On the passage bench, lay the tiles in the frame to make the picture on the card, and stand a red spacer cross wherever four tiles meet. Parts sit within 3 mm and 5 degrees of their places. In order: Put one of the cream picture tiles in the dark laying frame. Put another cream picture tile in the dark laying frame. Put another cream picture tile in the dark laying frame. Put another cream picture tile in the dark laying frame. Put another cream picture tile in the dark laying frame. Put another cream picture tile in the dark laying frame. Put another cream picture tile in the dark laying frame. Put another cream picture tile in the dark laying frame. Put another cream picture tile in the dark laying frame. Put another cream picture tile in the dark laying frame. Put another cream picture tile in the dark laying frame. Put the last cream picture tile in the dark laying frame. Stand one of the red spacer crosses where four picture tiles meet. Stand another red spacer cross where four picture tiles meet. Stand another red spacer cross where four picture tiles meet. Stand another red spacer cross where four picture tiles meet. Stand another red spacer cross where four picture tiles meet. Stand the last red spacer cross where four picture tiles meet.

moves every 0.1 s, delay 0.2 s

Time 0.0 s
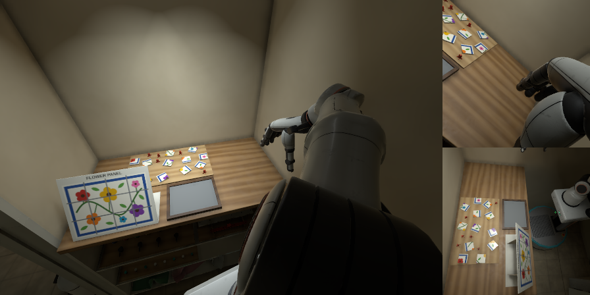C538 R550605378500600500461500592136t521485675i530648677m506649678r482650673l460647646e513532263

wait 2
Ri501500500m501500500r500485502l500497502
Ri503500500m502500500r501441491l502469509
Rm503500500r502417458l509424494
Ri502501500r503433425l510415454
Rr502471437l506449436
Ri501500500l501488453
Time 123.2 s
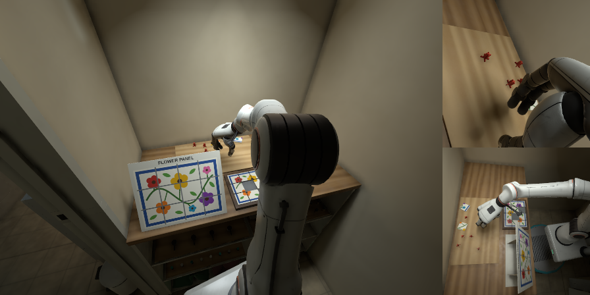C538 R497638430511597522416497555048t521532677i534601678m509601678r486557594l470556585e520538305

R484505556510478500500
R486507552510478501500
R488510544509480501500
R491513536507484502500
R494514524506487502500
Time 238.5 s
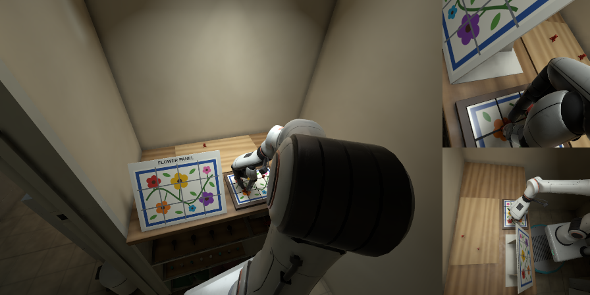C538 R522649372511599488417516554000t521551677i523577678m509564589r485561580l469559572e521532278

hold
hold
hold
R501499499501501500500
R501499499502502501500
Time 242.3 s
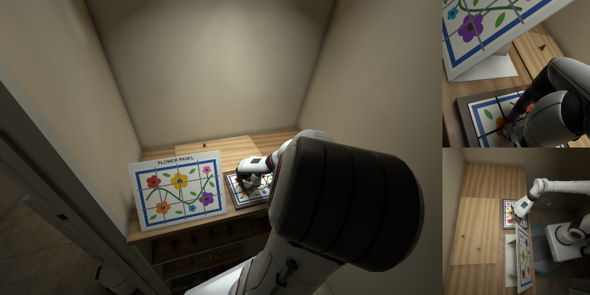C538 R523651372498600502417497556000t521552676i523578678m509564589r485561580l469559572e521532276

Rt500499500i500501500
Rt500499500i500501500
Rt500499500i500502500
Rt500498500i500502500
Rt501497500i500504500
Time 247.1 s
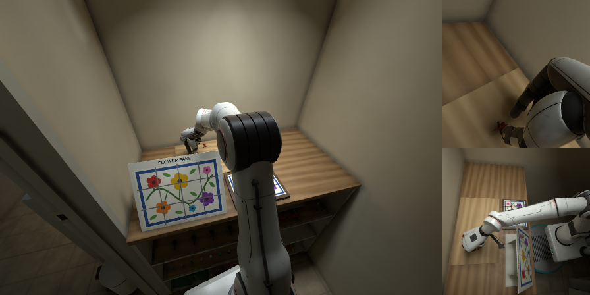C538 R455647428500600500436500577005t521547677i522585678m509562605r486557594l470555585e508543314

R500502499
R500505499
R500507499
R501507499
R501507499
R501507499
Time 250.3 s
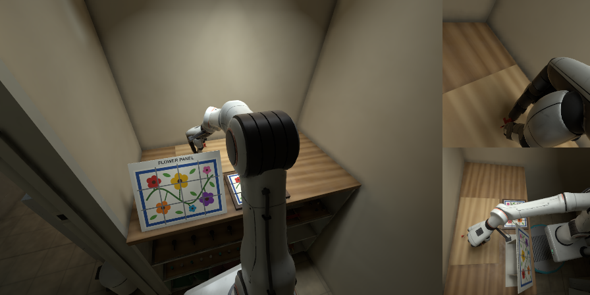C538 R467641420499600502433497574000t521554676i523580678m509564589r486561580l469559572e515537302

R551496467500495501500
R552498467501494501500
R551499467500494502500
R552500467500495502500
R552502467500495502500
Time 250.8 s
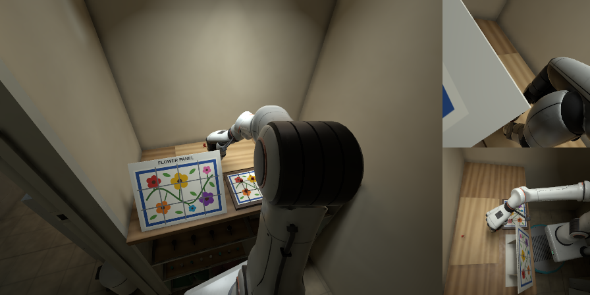C538 R495638403494600507426491567000t521554676i523580678m509564589r485561580l469559572e521532285

R552503467500494502500
R551505468499494502500
R550508468499495501500
R547509470499495501500
R539511475498495501500
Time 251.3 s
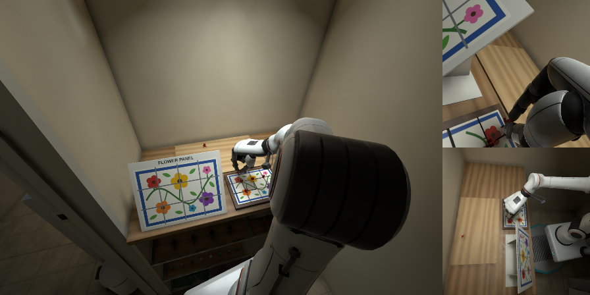C538 R522639385487599510421484559000t521554676i523580678m509564589r485561580l469559572e523532280

R531514481498496500500
R519514488498497499500
R509512494498498499500
R504507498
hold
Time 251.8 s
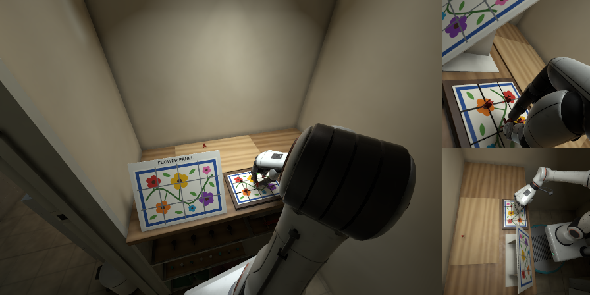C538 R538645375485598510418482554000t521554676i523580678m509564589r485561580l469559572e528533284

hold
hold
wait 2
R499500500
hold
R499500499t502512497
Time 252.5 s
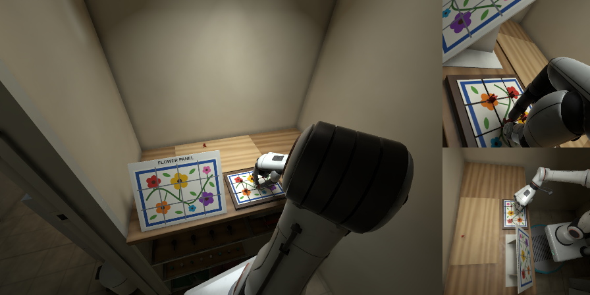C538 R539646375485599509417483553000t521554676i523580678m509564589r485561580l469559572e528533285

hold
hold
R500502500500500501500
R499504500
R499504500500500501500
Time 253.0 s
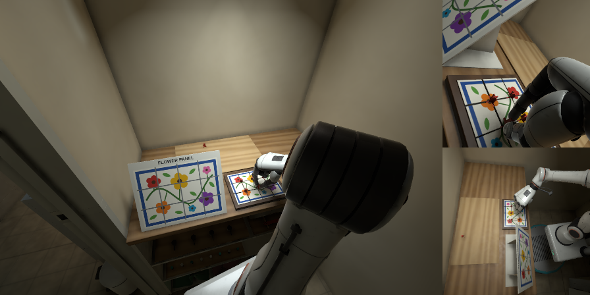C538 R539646374485599509417483553000t522554677i523580678m509564589r485561580l469559572e529533285

R499503500500501501500
R499503500500501501500
R500502499
R500501499
R500501499
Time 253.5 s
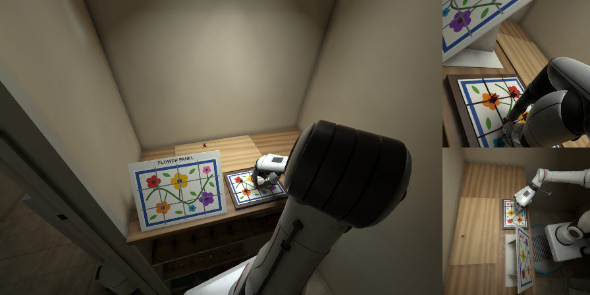C538 R538649375483598509418481554000t522554676i523580678m509564589r485561580l469559572e530533286

hold
R500501500
hold
hold
R500500500
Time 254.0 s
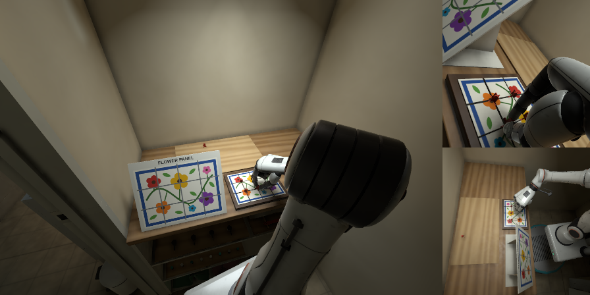C538 R539649375483598509418481554000t522554676i523580678m509564589r485561580l469559572e530533286

R500498500
R500499499500500501500
R501500499500499502500
hold
R500501500
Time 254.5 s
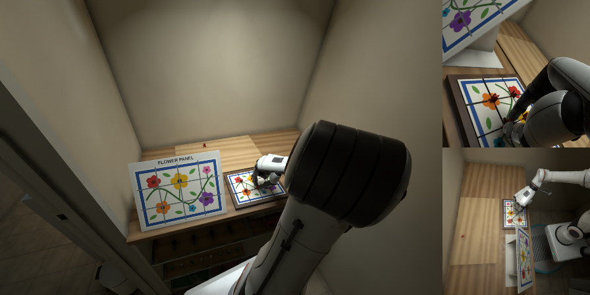C538 R539649374482598509418481554000t522554677i523580678m509564589r485561580l469559572e530533287

R500501499
hold
R501500499
R501500499
R501500499
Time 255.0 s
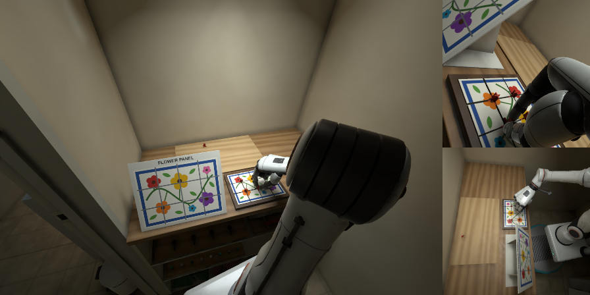C538 R539649374482598509418480553000t522554676i523580678m509564589r485561580l469559572e531533287

hold
hold
R500499499
hold
R499499500
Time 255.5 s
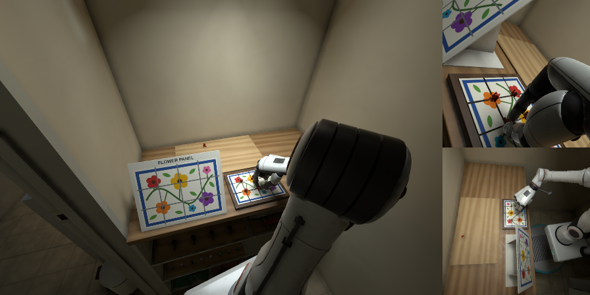C538 R539649374482598509418480553000t522554677i523580678m509564589r485561580l469559572e531533287

R499500500
R499501500
hold
hold
hold
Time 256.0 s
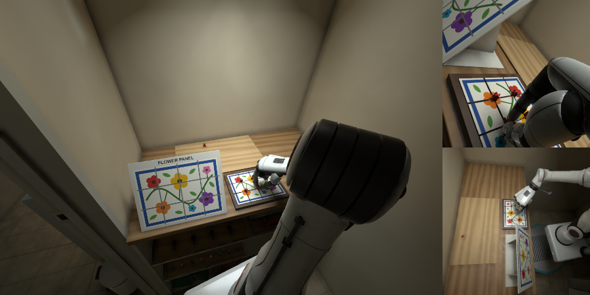C538 R539649374482598509418480553000t522554677i523580678m509564589r485561580l469559572e531534287

R500499500
R500499501
hold
R499500500
R499501499
R500502499
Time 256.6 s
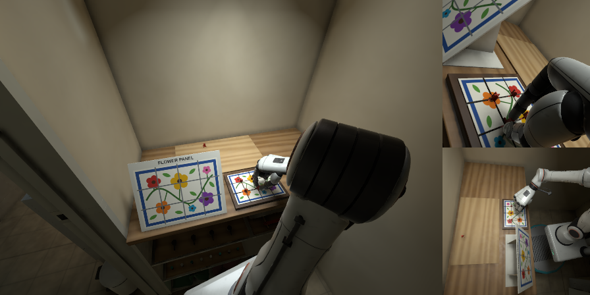C538 R539649374482598509418480553000t522554677i523580678m509564589r485561580l469559572e531534288

hold
R500501500
hold
hold
hold
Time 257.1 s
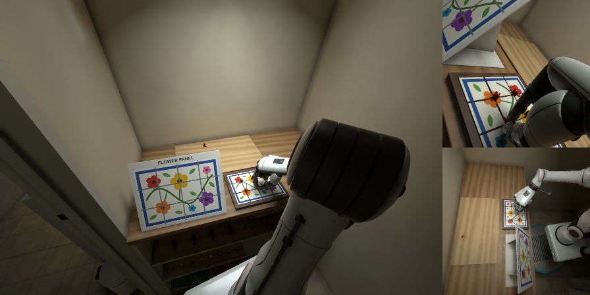C538 R539650374482598509418480553000t522554677i523580678m509564589r485561580l469559572e531534288

R498500500499501497500
R497500501497501494500
R496500501496500493500
R497500501497500493500
R498500501498500494500
R498500501498500495500
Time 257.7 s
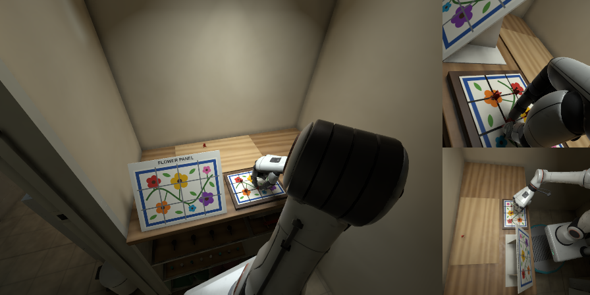C538 R539650375490599504417490555000t522554677i523580678m509564589r485561580l469559572e528533286

R498500501498500496500
R498501500499500498500
R500500500500500499500
R500500499
hold
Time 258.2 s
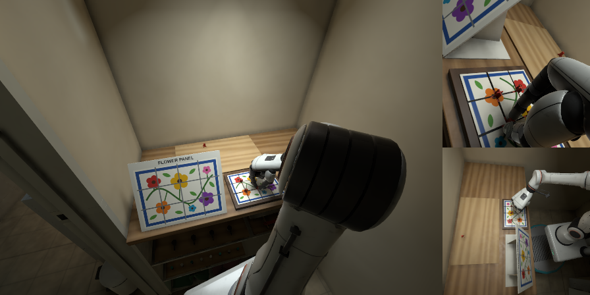C538 R538651375497600500416497555000t522554677i523580678m509564589r485561580l469559572e527533285

hold
Rt502509497i501491497
Rt501503499i501497499
Rt500499500i500501500
Rt500499500i500501500
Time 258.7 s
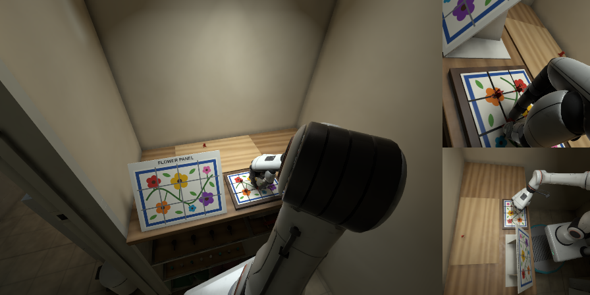C538 R538651375497600501416497555000t522554677i523580678m509564589r485561580l469559572e527533285

Rt500498500i500502500
Rt500498500i500502500
Rt500496500i499504500
Rt500496500i499503500m500500503r500499502l500499502
Rm500496506r500500505l500499505
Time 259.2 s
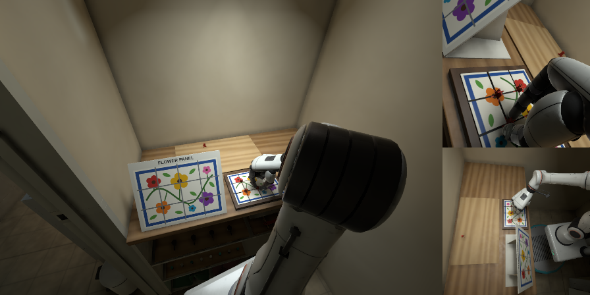C538 R538651375497600501416497555002t521550677i523584678m509564589r485561580l469559572e527533285

Rm500500508r500499506l500498504
Rm500500505r500499504l501498507
Rm499503507r501496506
Rr500497505l500501504
Rm500500503r500498505l501500502
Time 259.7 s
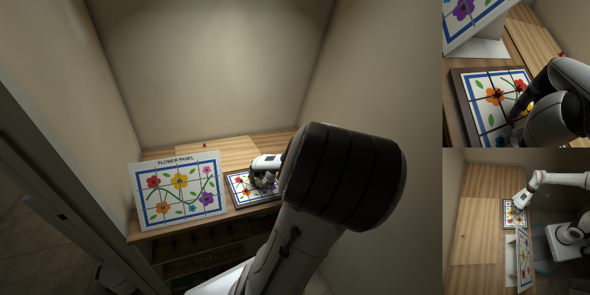C538 R538651375497600501416497555005t521548677i522586678m509563598r486559588l469556581e527533285

Rm500500502r500500503l501500502
R500499500m500500502r500500503l501498502
R500495500m500500502l501499501
R500491500m500499502
R500488499
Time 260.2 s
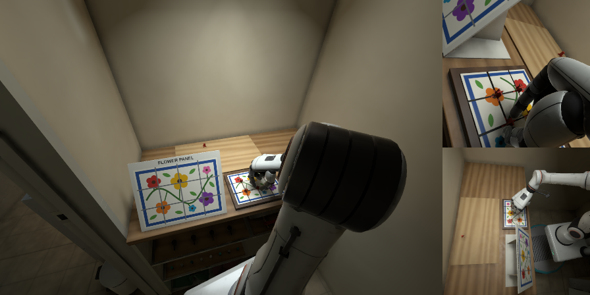C538 R538650375497600501416497555006t521548677i522586678m509564603r486557594l470555584e527533284

R499485500m500499502
R494483507499502500500
R487484515499504500500
R477487527500506500500
R470489537501508500500
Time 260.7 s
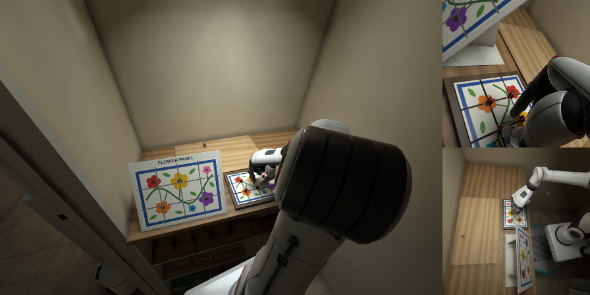C538 R535642378497600500418498558005t521548677i522586678m509562605r486557594l470556584e525532282

R464491544501509500500
R460493548501510500500
R460495548501510500500
R460496549502510500500
R459498550503511500500
